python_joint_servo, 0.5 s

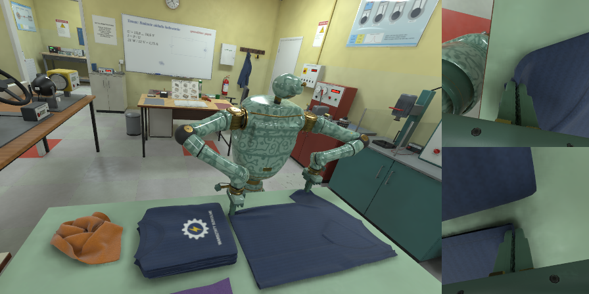R joints 91 64 -114 123 -134 78 133, 375 -289 800, 1 0 -100, -100 2 -1, 2. L joints 88 58 -118 142 -151 87 155, 277 220 810, 0 0 -100, 100 -2 0, 3. Torso joints 291. Base. Camera 1032 -621 1459, -86 30 -41, 28 95 13
right.servo_j([1.586, 1.116, -1.985, 2.139, -2.335, 1.364, 2.326])
right.gripper.move(0.002)
left.servo_j([1.533, 1.004, -2.067, 2.484, -2.630, 1.513, 2.711])
left.gripper.move(0.003)
torso.move(0.291)
base.move(0.000, 0.000, 0.000)

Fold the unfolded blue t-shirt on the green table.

right.servo_j([1.644, 1.109, -1.959, 2.116, -2.246, 1.442, 2.239])
left.servo_j([1.677, 1.021, -1.950, 2.460, -2.399, 1.586, 2.567])
